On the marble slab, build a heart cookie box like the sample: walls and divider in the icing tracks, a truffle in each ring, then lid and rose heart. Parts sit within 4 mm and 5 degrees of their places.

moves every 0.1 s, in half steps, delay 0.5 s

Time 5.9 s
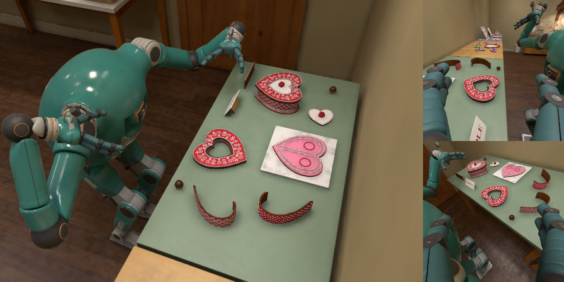C547 R420685434575550543543514411126t500425646i512574647m488574647e383723376 L505707542473507404404502528126t500575645i512426647m488426647e471754619

hold
L500500498
L503502493502502500500
L504504483504502501500
L506504472509504502500e524490488
L508506461513506503500e533484482
L510510453517508504500e540478479
L512512444521508503500e546472475
L513514438525506503500e549466473
L512516434529504502500e551460470
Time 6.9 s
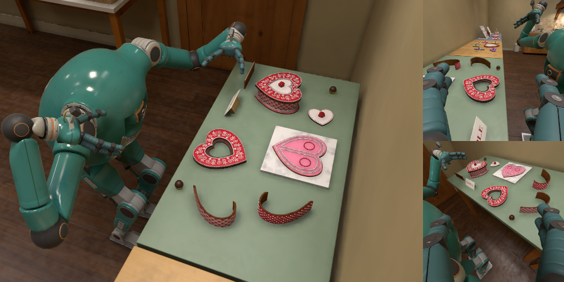C547 R421685434575550543543514411126t500425646i512574647m488574647e383723376 L506708540471509405404500529126t500575645i512426647m488426647e474753617

L514520435533502501500
L517522437534502498500
L519522440538498496500
L523522446539494493500e546434469
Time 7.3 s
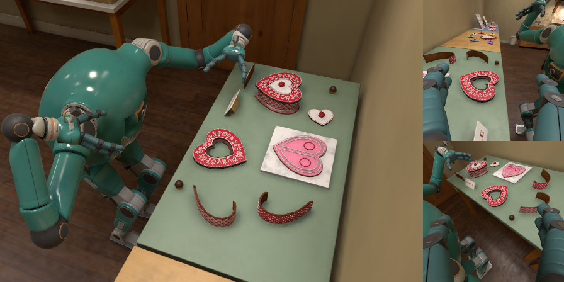C547 R421685434575550543542514411126t500425646i512574647m488574647e383723376 L508710529465521409406494534126t500575645i512426647m488426647e484747612

L529522455541490491500e541428472
L533522464541486489500e535426474
L539520475538482487500e528426477
L542516484536480486500e522426481
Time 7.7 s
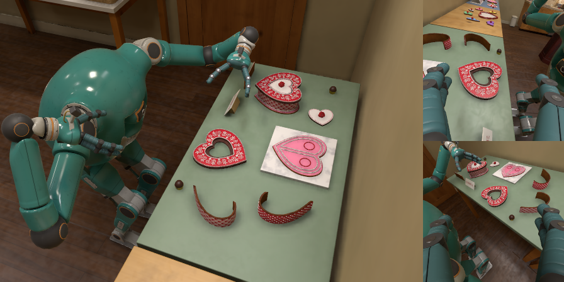C547 R420685434575550543542514411126t500425646i512574647m488574647e383723376 L510714516463540416407486535126t500575645i512426647m488426647e492739606

L546510494533478484500e517430484
L548506504531476485500e511434487
L548502512529476485500e508440488
L547498516525478484500e503446495
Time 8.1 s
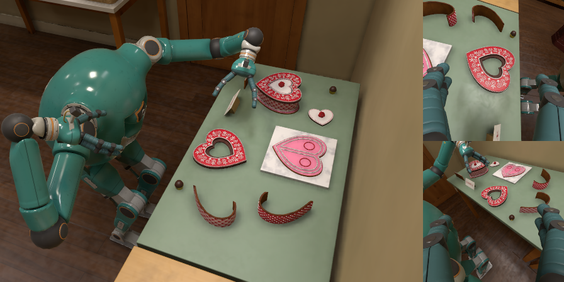C547 R421685434575550543542514411126t500425646i512574647m488574647e383723376 L516720506470565430405483524126t500575645i512426647m488426647e501724600

L543494517519480485500e501452496
L537492518516482488500e498460500
L528492516512486491500e499468496
L522496514511488493500e498478500
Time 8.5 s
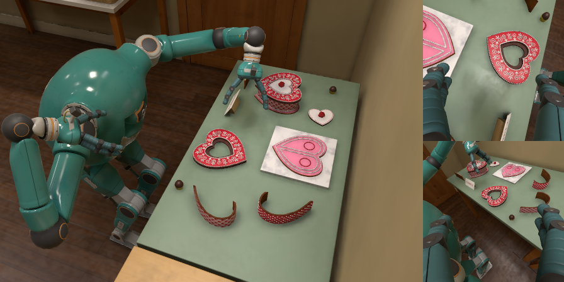C547 R420685434575550543542514411126t500425646i512574647m488574647e383723376 L528723505490585449400490502126t500575645i512426647m488426647e506706595

L514494507505492495500
hold
hold
L500500500
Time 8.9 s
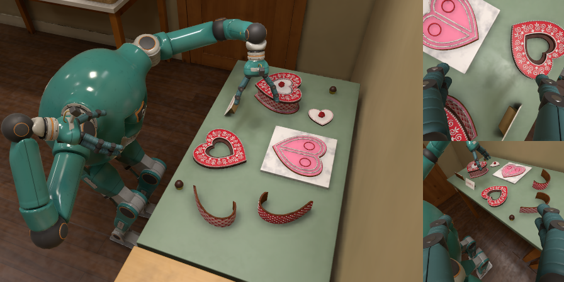C547 R420685434575550543542514411126t500425646i512574647m488574647e383723376 L536722508504592460401500489126t500575645i512426647m488426647e506698595

L500500500502500500500
hold
L500500500500500500500 B501501497
B504502487
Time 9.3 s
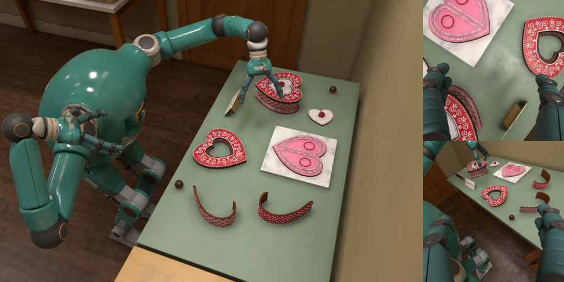C547 R420685434575550543542514411126t500425646i512574647m488574647e383723376 L539721511510593465402504483126t500575645i512426647m488426647e505695595

B508505475
B512507462
B516509451
B519511441
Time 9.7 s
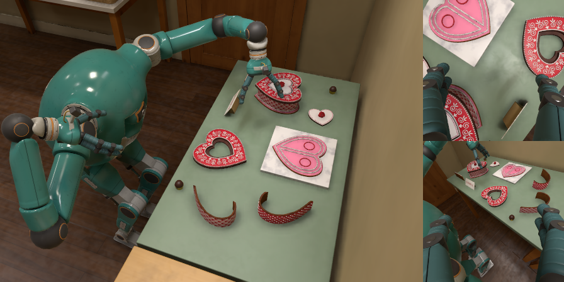C547 R420685434575550543542514411126t500425646i512574647m488574647e383723376 L539721511510593466402505483126t500575645i512426647m488426647e505695594

B522512434
B524512428
B525513424
B525513422
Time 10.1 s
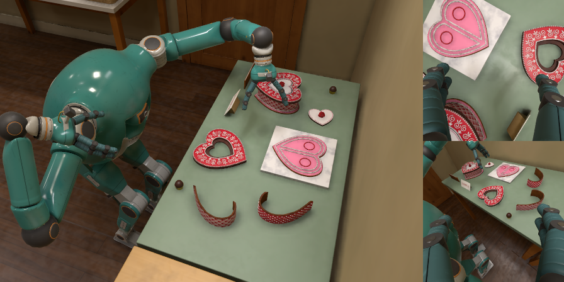C547 R417685432579550537535514407126t500425646i512574647m488574647e377723377 L542721498507593465400504492126t500575645i512426647m488426647e514695587

B525513423
B524513426
B523512432
B520511439
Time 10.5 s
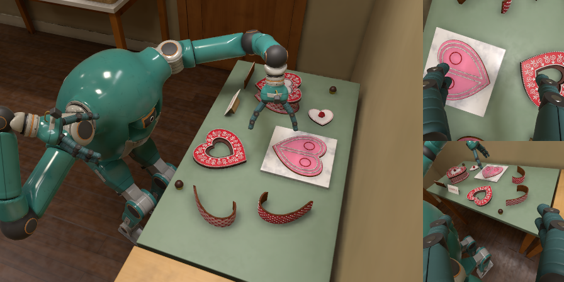C547 R409685428585550518512514402126t500425646i512574647m488574647e355723385 L546721464499593464401504515126t500575645i512426647m488426647e540695554

B517510447
B514508457
B510505469
B506503482
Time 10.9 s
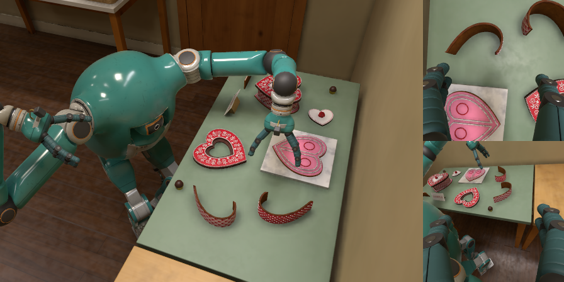C547 R401685427587550500493514401126t500425646i512574647m488574647e342723393 L542721435492593465406504534126t500575645i512426647m488426647e553695528

hold
hold
Rt500501500i500499500m500499500 L511506499503508500500t500498500i500502500m500502500 B500500500
Rt500510500i500490500m500490500 L526516495506520499500t500490500i500510500m500510500
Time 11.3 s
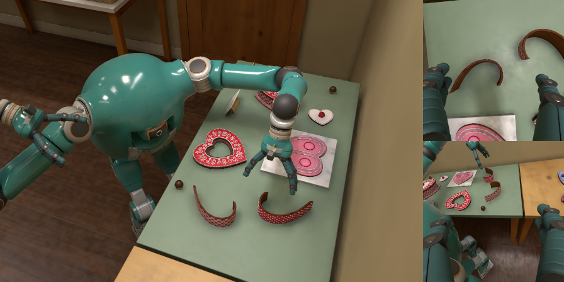C547 R395685426586550488478514403126t500425646i512574647m488574647e331723403 L536721414486593467412504548126t500575645i512426647m488426647e561695502

Rt500512500i500488500m500488500 L543526490507530498500t500488500i500512500m500512500
Rt500511499i500489499m500489499 L554532489508538496500t500489500i500511500m500511500
Rt500508499i500490499m500490499 L558536487511542496500t500492500i500511500m500511500
Rt500506500i500489500m500489500 L561538487514544495500t500494500i500511500m500511500
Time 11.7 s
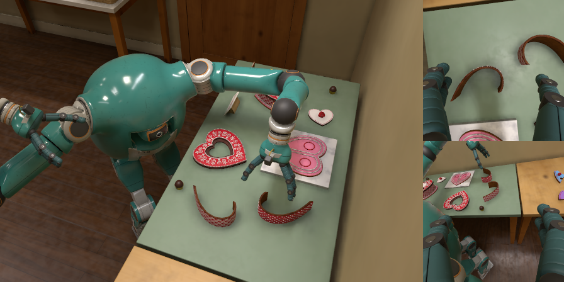C547 R394685427586550486476514404126t500425646i512573647m488573647e329723405 L535721411485594468414504551126t500575646i512427647m488427647e562695497

Rt500505500i500488500m500488500 L558536487512544494500t500495500i500511500m500511500
Rt500506500i500488500m500488500 L553532488509540495500t500494500i500511500m500511500
Rt500507500i500488500m500488500 L542524492508530496500t500493500i500511500m500511500
Rt500508500i500488500m500488500 L529518495505522496500t500492500i500511500m500511500
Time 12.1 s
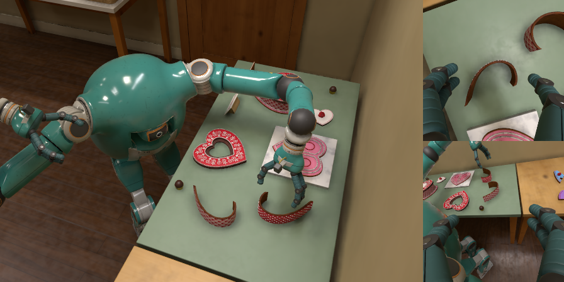C547 R394685426586550486476514404105t500438646i512560647m488560647e328723405 L544727409480595477428502570105t500562646i512440647m488440647e561697493

Rt500509500i500488500m500488500 L515508497t500491500i500512500m500512500
Rt500509500i500488500m500488500 L506504499501504498500t500491500i500512500m500512500
Rt500509500i500488500m500488500 L502500501t500491500i500512500m500512500
Rt500509500i500488500m500488500 Lt500492500i500513500m500513500
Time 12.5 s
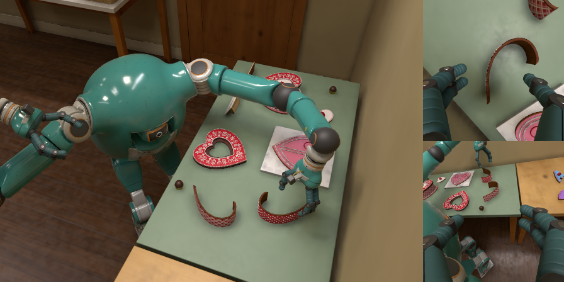C547 R394685426586550486476514404083t500446646i512546647m488546647e328723405 L556734406477597492452496588084t500554646i512453647m488453647e556699483

Rt500512500i500489500m500489500 Lt500489500i500512500m500512500
Rt500512500i500495500m500495500 Lt500488500i500506500m500506500
Rt500512500i500496500m500496500 Lt500487499i500504499m500504499
Rt500512500 Lt500487499
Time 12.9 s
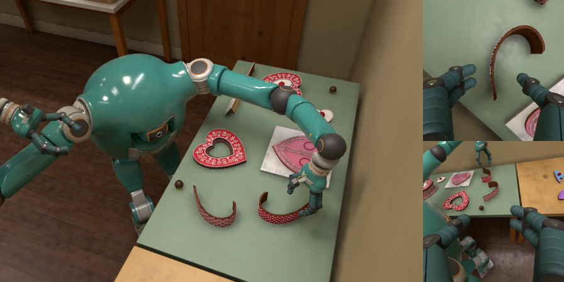C547 R394685426586550486476514404058t500456646i512532647m488532647e328723405 L559736406477597496459495591059t500544646i512467647m488467647e554698479

Rt500504499i500495499m500495499 Lt500495499i500506499m500506499
Rt500502500i500499500m500499500 Lt500498500i500501500m500501500
Rt500504499i500498499m500498499 Lt500497499i500501500m500501500
Rt500501500i500501500m500501500 L498516499t500499500i500498500m500498500
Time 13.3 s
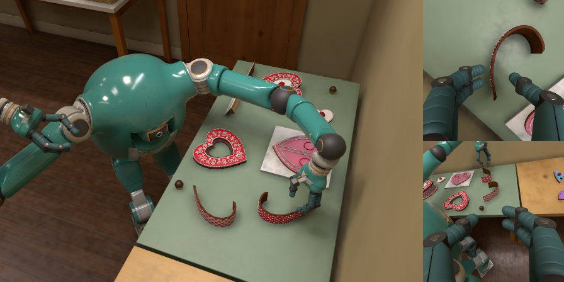C547 R394685426586550486476514404032t500471646i512521647m488521647e328723405 L559736406478597496459495591033t500529646i512479647m488479647e554698479

Rt500502500i500499500m500499500 L496536499499502502500t500497500i500501500m500501500
Ri500502501m500502501 L496552499t500494499i500505499m500505499
L496556499t500492497i500507498m500507498
L497554500t500501501i500498501m500498501
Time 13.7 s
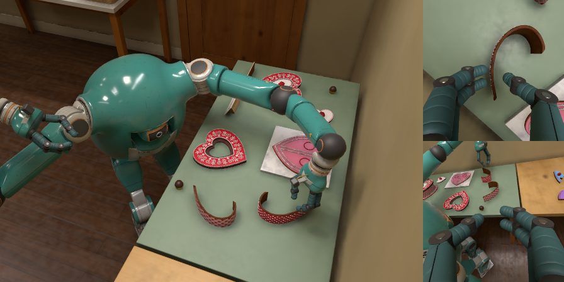C547 R394685426586550486476514404023t500478645i512518646m488518646e328723405 L559736406478597496459495591023t500522645i512482646m488482646e554698479

L498548499
L500530500t500504502
L500512500
Li500499500m500499500
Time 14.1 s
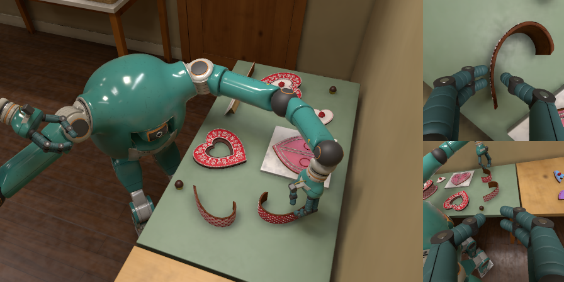C547 R394685426586550486476514404022t500479645i512518647m488518647e328723405 L558746406477597495460495591014t500516644i512486645m488486645e555703481

hold
L500500500t500497500i500503500m500503500
Lt500495500i500505500m500505500
Lt500495500i500505500m500505500
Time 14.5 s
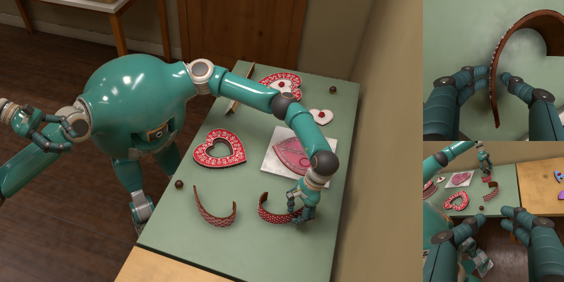C547 R394685426586550486476514404022t500480645i512519647m488519647e328723405 L557752406477597495460495591021t500520646i512482647m488481647e556707482

Lt500495500i500506500m500506500
Lt500495500i500506500m500506500
Lt500495500i500506500m500506500
Lt500495500i500506500m500506500
Lt500499500i500506500m500503500
Lt500496498i500503498m500503498
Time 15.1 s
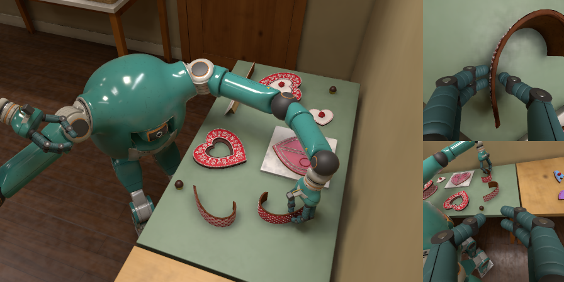C547 R394685426586550486476514404022t500480645i512519647m488519647e328723405 L557752406477597495460495591013t500515646i512485647m488485647e556707482

Lt500492496i500505497m500505497
L500500500t500489494i500506496m500507496
L500482500t500490495
L500458500500498500500t500490496i500507497
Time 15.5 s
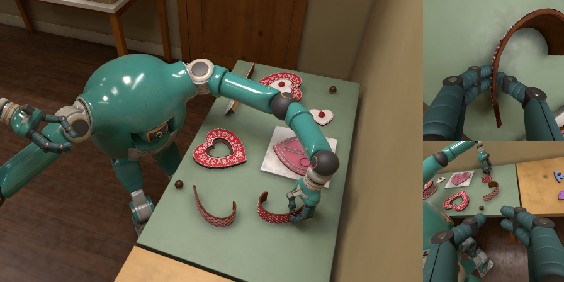C547 R394685426586550486476514404022t500480645i512519647m488519647e328723405 L557752406477597495460495591002t500511646i512491648m488491648e556707482

L500438500500482500500
L499428502499464502500
L499430502499452502500
L499440502500448503500
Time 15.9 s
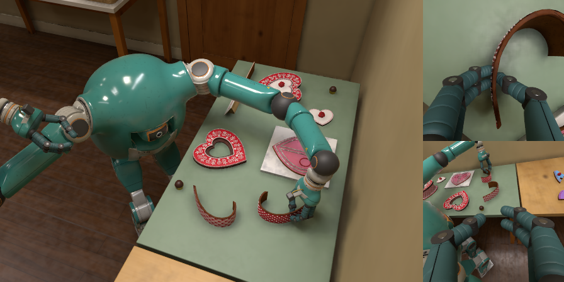C547 R394685426586550486476514404022t500480645i512519647m488519647e328723405 L557752406477597495460495591001t500510645i512492647m488492646e556707482

L499446502499448504500
L499450502499448504500
L499458502500456503500
L499470502500468503500
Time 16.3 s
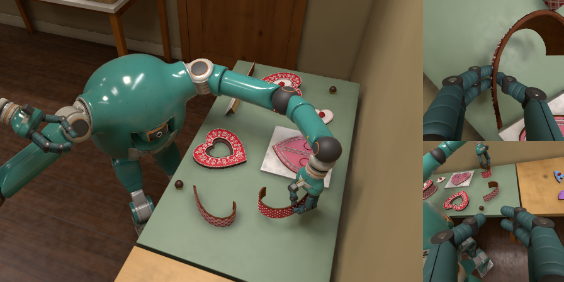C547 R394685426586550486476514404022t500480645i512519647m488519647e328723405 L558739406478597491444495583001t500510645i512492647m488492646e556702483

L500484500500482500500
L500494500500494500500
hold
hold
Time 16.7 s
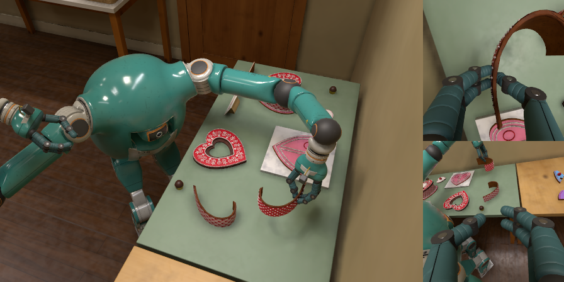C547 R394685426586550486476514404022t500480645i512519647m488519647e328723405 L557727406482597482415494553001t500510645i512492647m488492646e558696486

hold
B497498507
B491495522
B485491540
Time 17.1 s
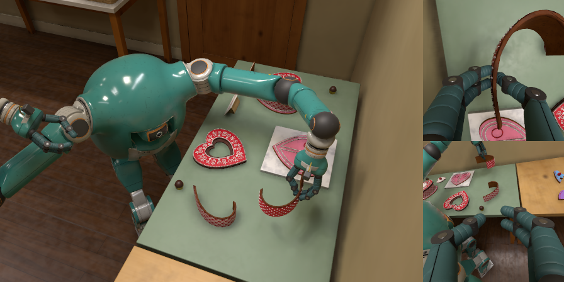C547 R394685426586550486476514404022t500480645i512519647m488519647e328723405 L558725406484597481411494546001t500510645i512492647m488492646e558695487

B479487554
B476484563
B474483566
B476484563
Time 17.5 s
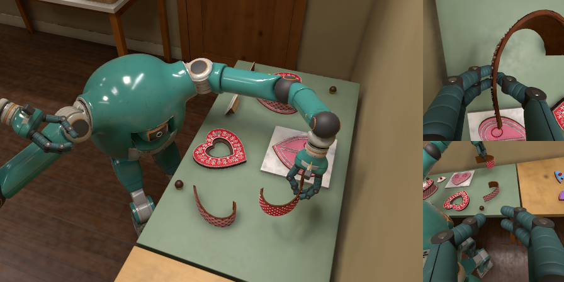C547 R395685426586550488479514403022t500480645i512519647m488519647e330723404 L559725410484597481410494544001t500510645i512492647m488492646e557695491

B479487555
B484490542
B490494526
hold
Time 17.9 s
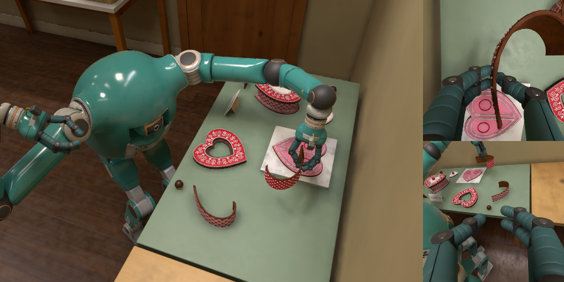C547 R400685428587550503496514401022t500480645i512519647m488519647e340723394 L564725442488597478404494527001t500510645i512492647m488492646e548695521

hold
hold
hold
hold
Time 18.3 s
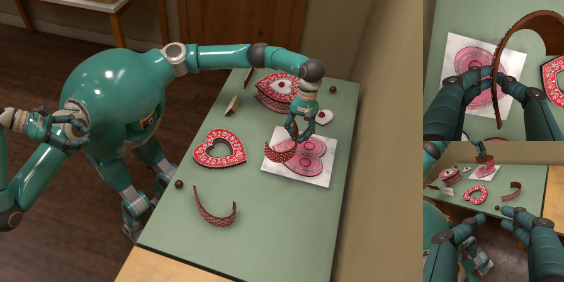C547 R404685430586550514508514401022t500480645i512519647m488519647e348723389 L565725464490597477401494515001t500510645i512492647m488492646e540695539

hold
hold
L500504504500488500500
L500506512500476500500
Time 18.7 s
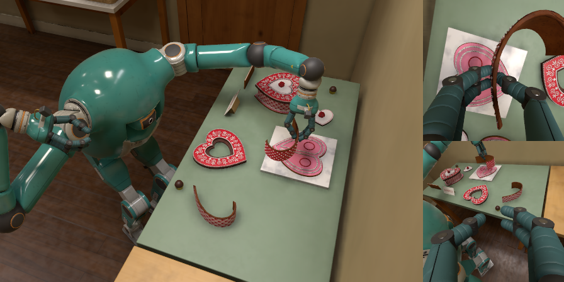C547 R404685430586550515509514401022t500480645i512519647m488519647e349723388 L565725464490597477401494515001t500510645i512492647m488492646e539695541

L501510521498462501500
L502514525498452501500
L502516525500448500500
L502516525500446500500
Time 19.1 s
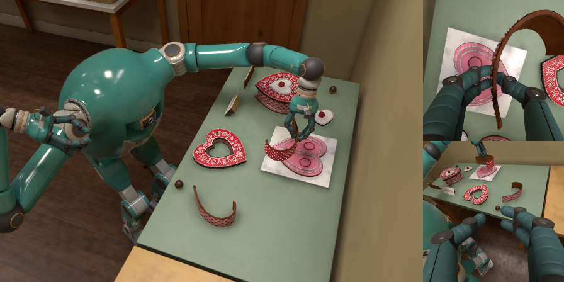C547 R404685430586550515509514401022t500480645i512519647m488519647e349723388 L565725465491597477401494514001t500510645i512492647m488492646e539695541

L502516525498444501500
L503516527498444501500
L502514525498444501500
L502516525500444500500
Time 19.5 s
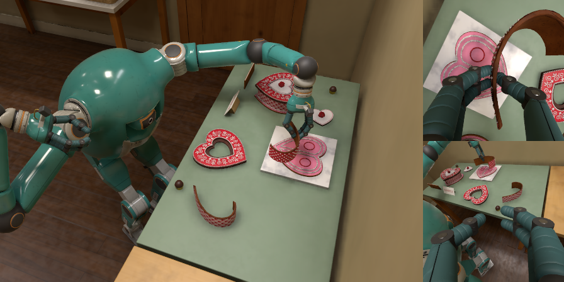C547 R404685430586550515509514401022t500480645i512519647m488519647e349723388 L566727469498597475402494484001t500510645i512492647m488492646e539696548

L502516525500444500500
L502516525500444500500
L502516525498444501500
L502516525498444501500i500508496m500506498
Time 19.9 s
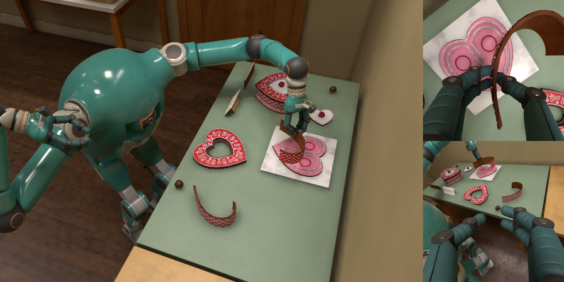C547 R404685430586550515509514401022t500480645i512519647m488519647e349723388 L566731474509597476416494446001t500510645i512492647m488492646e539697556

L502514525500444500500
L501516523501444502500
L504516524498444501500
L504516524498446501500
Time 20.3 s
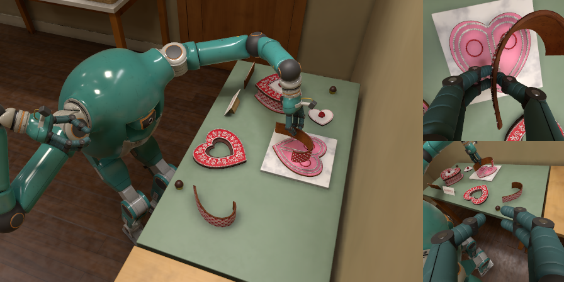C547 R404685430586550515509514401022t500480645i512519647m488519647e349723388 L567735480520597483450495413001t500510645i512492647m488492646e539697562

L504514524500446500500
L501514521500450500500
L503512515500460500500e500496500
L503508512500472500500
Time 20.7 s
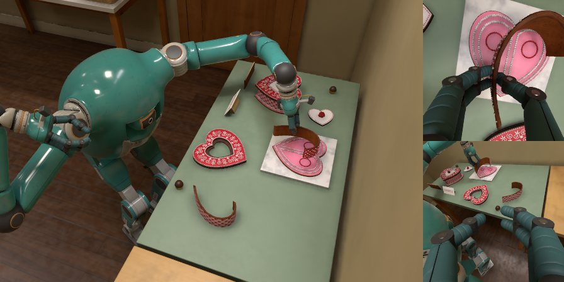C547 R404685430586550515509514401022t500480645i512519647m488519647e349723388 L568738485524597491484495401001t500510645i512492646m488491647e538697563

L502502506500486500500
hold
hold
hold
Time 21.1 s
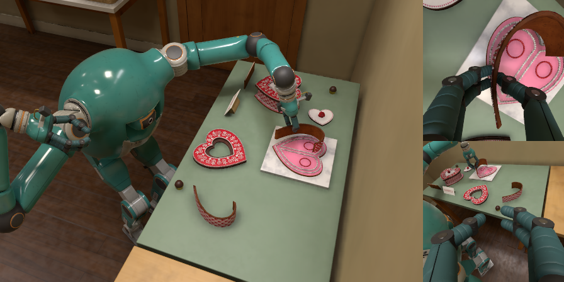C547 R404685430586550515509514401022t500480645i512519647m488519647e349723388 L568741490526596500522494403001t500510645i512492646m488491647e538698563

L503508493498496501500
L506518487497494502500
L505522490
L502518496
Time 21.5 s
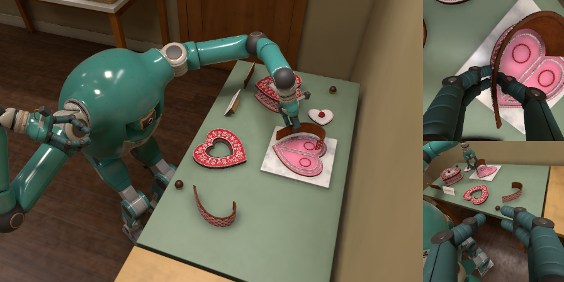C547 R404685430586550515509514401022t500480645i512519647m488519647e349723388 L569742492526596503531494405001t500510645i512492646m488491647e538698563

L500512500
L500508500
L502506499500502500500
L503506501
